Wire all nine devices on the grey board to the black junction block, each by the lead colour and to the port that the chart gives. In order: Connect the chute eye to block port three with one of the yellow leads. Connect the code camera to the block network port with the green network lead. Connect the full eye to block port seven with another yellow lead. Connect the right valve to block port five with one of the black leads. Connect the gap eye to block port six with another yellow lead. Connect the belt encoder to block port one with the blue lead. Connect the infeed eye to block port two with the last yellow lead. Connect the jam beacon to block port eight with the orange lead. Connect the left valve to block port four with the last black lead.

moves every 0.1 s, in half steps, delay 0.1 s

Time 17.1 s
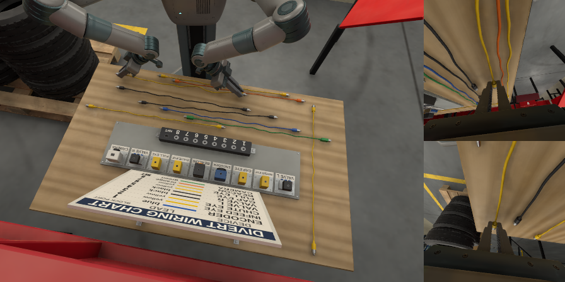C566 R398720433433574510485500401013e376621419 L539720408566574487519500598013e565626412

R546398452492530466500 L486398478504466536500
R556396430488540460500 L488396466502452542500e592448552
R562394418486546458500 L488396458498446546500e590458554
R566400410482548456500 L486400452496444546500e582468550
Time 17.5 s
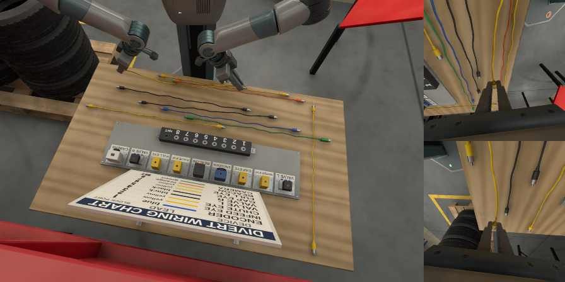C566 R405703424451586516468500405013e366609431 L536703405551586501499500600013e578616419

R571408402478546458500 L482410446492444546500e572482544
R581430386474544460500 L478430436488448546500
R591450368472542462500 L474450426484450544500
R599466357470540462500e530504472 L472466418480454544500
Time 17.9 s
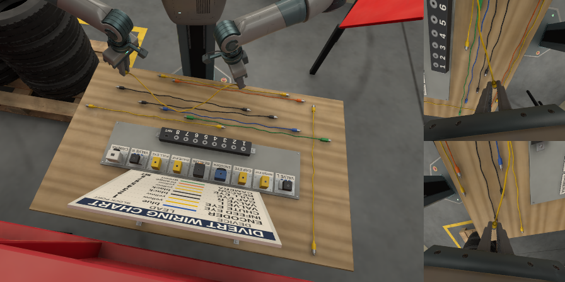C566 R417689407478596514444500417013e360605439 L533689395525597508468500595013e590612427

R603474349468540464500e540504464 L470474414478454542500
R603476347466538466500e544504462 L470474414476454540500
R603476347462538468500e550506458 L470474412472454540500
R601474347460538470500e554506458 L472472412470454538500
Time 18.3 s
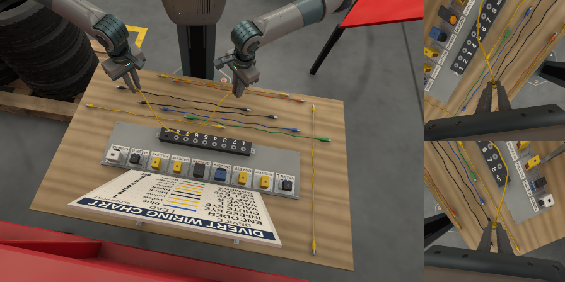C566 R434684382500600500427500432013e366605434 L528685381500600500444500583013e597614430

R599474345458538472500e558506458 L472474410468456536500
R599482345456536474500e562510456 L474482408464458534500
R595496345454534474500e566514454 L474498408460460534500
R593522349450528474500 L476526408456468534500
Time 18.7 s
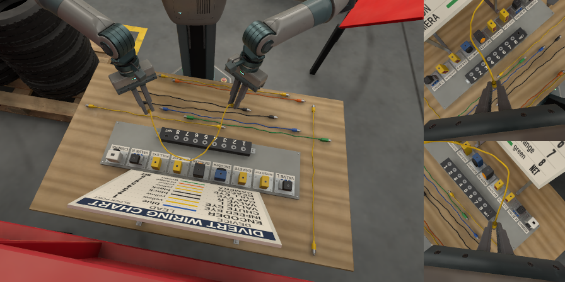C566 R448681359512597480415500448013e375605427 L524681367484597483426500568013e602616432

R591542350446522474500 L476554410452474536500
R587558356442516476500 L478574414450480534500
R583564366444512476500 L476582422450484532500
R567568400454508482500 L480578442460490524500
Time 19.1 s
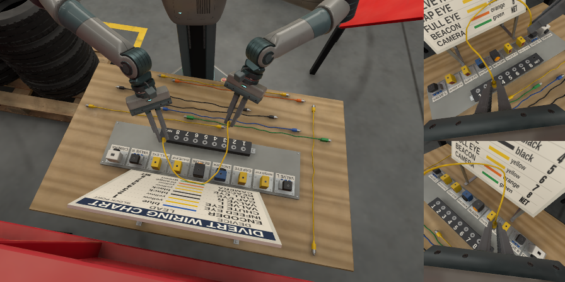C566 R464687331520583448407499462013e385610420 L520690349470583452415500553013e608625432

R546568436468506488500e540560460 L484574464472494516500e512574490
R524560472e524548472 L492560484e504554492
R510548492e514536482 L494546496e500536492
R502530502e506524490 L498526502e498522494
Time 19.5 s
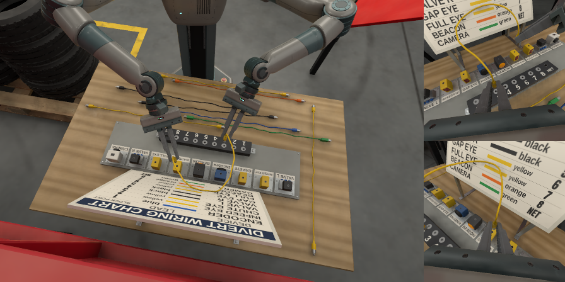C566 R472697319524571434406499466013e392619413 L518702343465571439413500549013e611637431

R500516504e504516494 L498514504e496512494
Re504510496 L498504502500500500500e496504496
hold
L498498502
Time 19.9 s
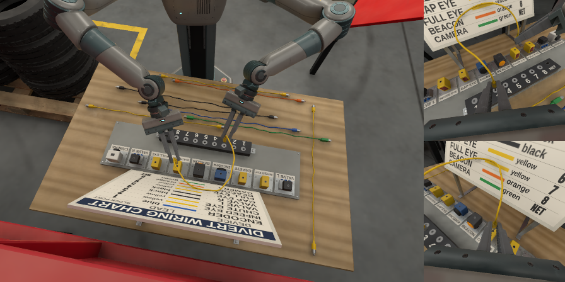C566 R472700319524571433406499466013e392622412 L518705343465571439413500549013e611640431

hold
R498498502
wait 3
R496498504 L498498504
hold
hold
R498498502 L498498502
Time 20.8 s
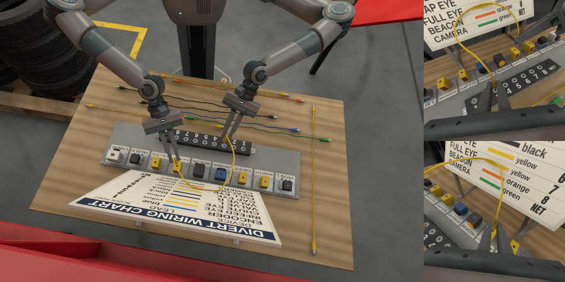C566 R472700319524571434406499466013e392622412 L518705343465571439413500549013e611640431

R498498502
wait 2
R500514500500498498500 L500514500
R502528498 L500528498498500500500
R502536498 L500536496
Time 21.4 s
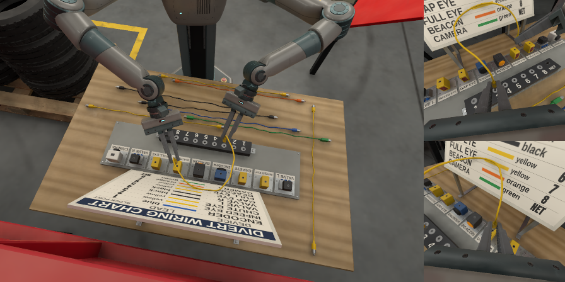C566 R472701319524571434406499465013e392622412 L518706343465571439413500549013e610640431

R500532500e506524490 L500530498
R500522502e504516494 L500522500
R498516504e506514494 L500516502
R500514504e506514494 L500516504
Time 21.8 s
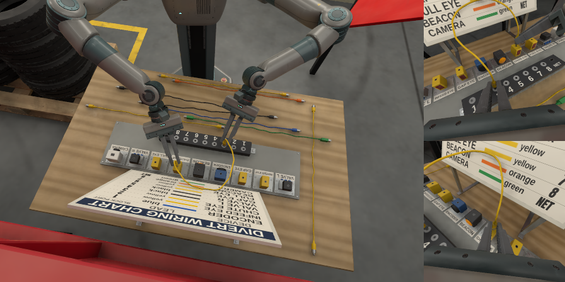C566 R472707319525571434406500465014e392626411 L518711342465570438413500549013e610644430

R498516502e506514494 L500516504
hold
hold
R498512502502500500500
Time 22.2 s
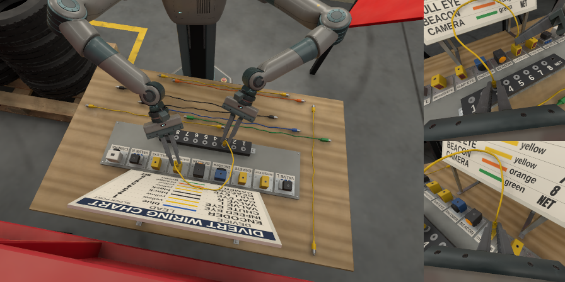C566 R472707319525570433406500465014e392627410 L518712342465569437413501549013e611646430

hold
hold
hold
R498518502 L498516502
R498524502 L498522502
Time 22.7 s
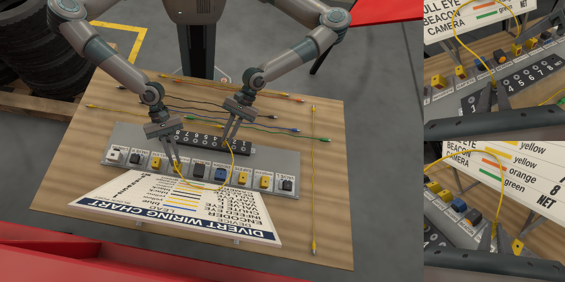C566 R472708319526570433406500465014e391628410 L518712342465569437413501549013e611646430

R498526502 L498524502
hold
hold
hold
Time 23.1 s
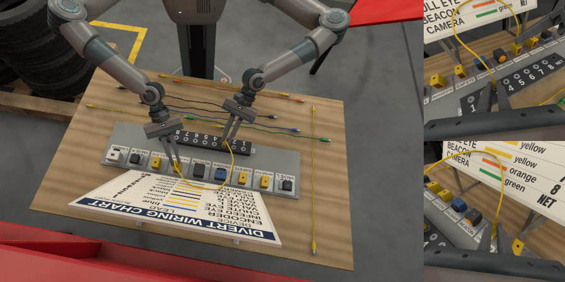C566 R472708319526569432406500465013e391629410 L518713342465569437413501549013e611647430

R498530502 L500506502
R498536502 L500500502
R498538502 L498498502
hold
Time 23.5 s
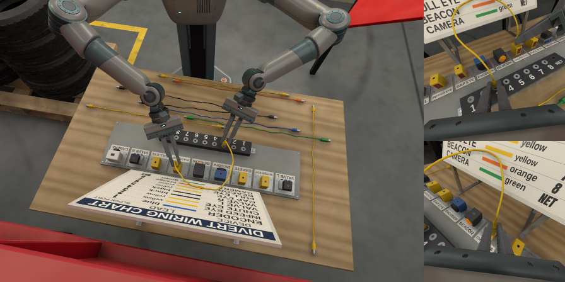C566 R472709319526569432407500464014e391629410 L518713342465570437413500549013e611647430

L498498502
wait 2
R498516504
R498506504 L498500502
R498500504 L498496502
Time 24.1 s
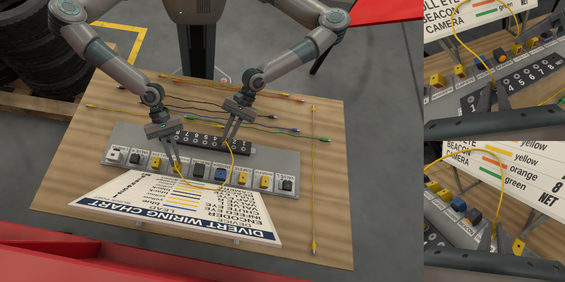C566 R472709319526568432406500465013e391630410 L518713342465570438413501549013e610646429

R498494502e512486500 L498494502e496490498
L500492502
R498492502
hold
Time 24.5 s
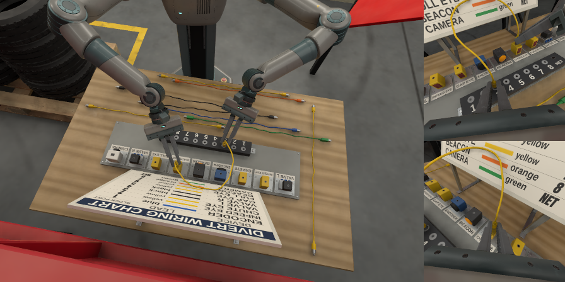C566 R472709319525571434407500464013e392628410 L518713342465571438413500549013e610645430

hold
R498510502 L498510504
R498526502 L498524504
R498532502 L498530502
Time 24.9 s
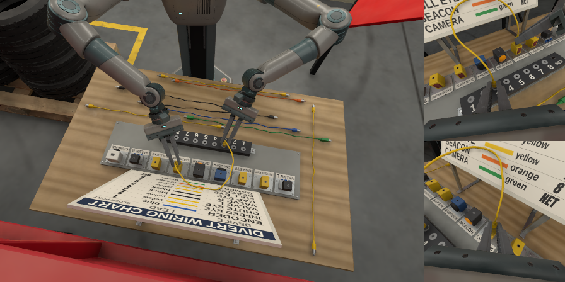C566 R472709319525570434407500465013e392627410 L518713342465570438413500549013e610645430

hold
R498518502 L498518502
R498504502e510490500 L498502502
R498500502e510484502 L498498502
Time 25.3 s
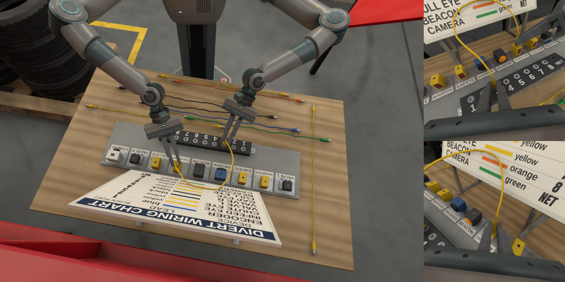C566 R472709319526569432406500465013e391630410 L518713342465568436413501549013e611648430

R498500502504500502511 L498498502506500498510
R498498502
L498496502500500500500
L500496504
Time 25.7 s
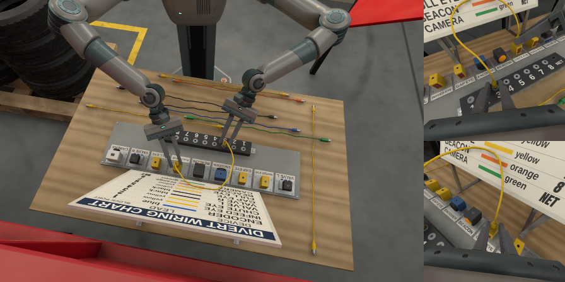C566 R472710318525570434406500465024e392628410 L518713342465571438413500549023e610646429

hold
hold
hold
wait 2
R494486516 L506484516
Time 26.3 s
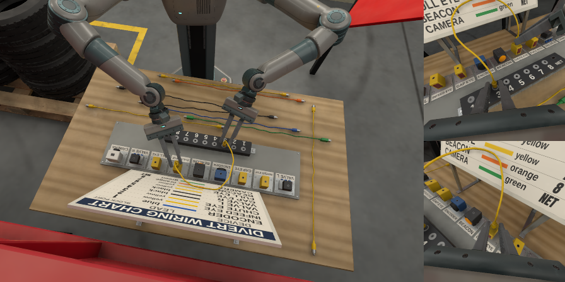C566 R472709319525570434406500465024e392628410 L518713342465570438413500549023e611646430

R488470532502498500500 L514466532502502498500e514472516
R480442560510494502500 L532434562508508494500e532440538
R476422584518488508500 L550410588516516488500
R479424598530480514500e466436538 L573410594528524482500
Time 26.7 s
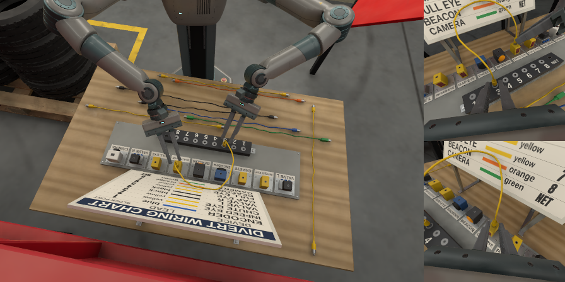C566 R471706322526571435407500464024e389624412 L520709346465571439414500550023e613642433

R487440600538472520500e478462524 L590426586536532474500
R503470594546466524500 L608458561542540468500
R516494586552462528500 L622486535544546462500
R528512584552458532500 L636506517544548458500
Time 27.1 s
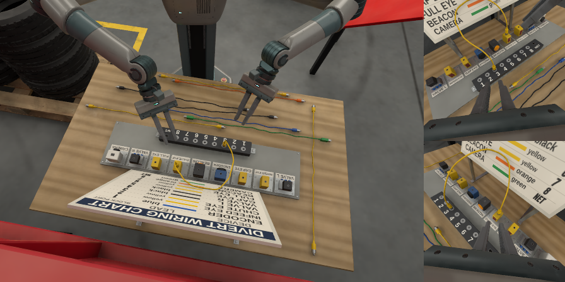C566 R468695338525584452412499452024e384615418 L534696360467584458422502563023e620629443

R532518582552458536500 L644516509542550454500
R530520580548458540500 L648518505540548450500
R526518578546458542500 L650518503536548448500e450488456
R522518574542458544500 L652518499532548444500
